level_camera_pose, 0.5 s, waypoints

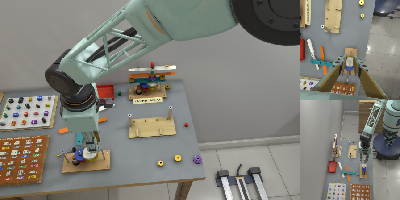R -187 742 413, 0 100 0, 9 0 -100, 27. Base. Camera 879, 0 78 63, 100 -1 0
R453685353500600500509500400027 B500500500

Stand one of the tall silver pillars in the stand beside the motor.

R481687392500600500509500400027
